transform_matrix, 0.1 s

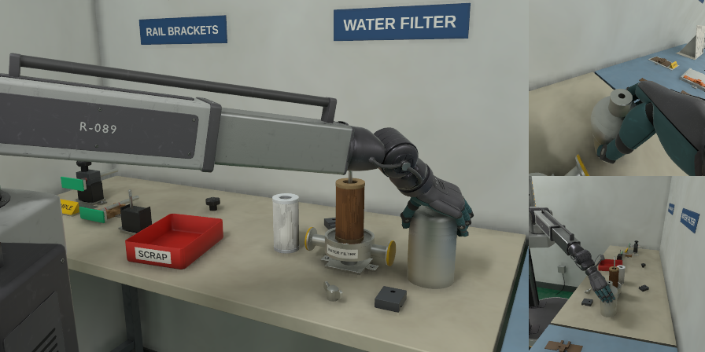R 480 -687 921, 50 6 -87, 12 -99 0, 89, tips 14 -3 123, 22 103 119, 4 98 123, -13 95 120, -28 95 102. Camera -539 -494 1286, 96 13 -26, 12 -99 -3
matrix: 0.859 0.119 0.498 0.480 0.103 -0.993 0.060 -0.687 0.501 0.000 -0.865 0.921; gripper: 0.089; thumb: 0.014 -0.003 0.123; index: 0.022 0.103 0.119; middle: 0.004 0.098 0.123; ring: -0.013 0.095 0.120; little: -0.028 0.095 0.102

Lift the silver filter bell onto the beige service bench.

matrix: 0.859 0.119 0.497 0.480 0.103 -0.993 0.060 -0.687 0.501 -0.001 -0.866 0.923; gripper: 0.088; thumb: 0.014 -0.003 0.124; index: 0.022 0.102 0.119; middle: 0.004 0.099 0.123; ring: -0.013 0.096 0.120; little: -0.028 0.097 0.101
